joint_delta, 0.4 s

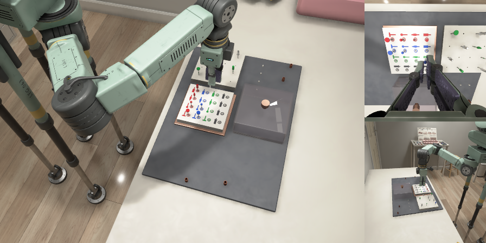R joints 50 104 -76 114 -70 98 -119, 641 70 887, -2 0 -100, -10 100 0, 5. Torso joints 563. Base. Camera 856 -524 1628, -27 48 -83, 92 40 -6

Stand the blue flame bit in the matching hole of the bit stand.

R542478485530479494480495 B500500500
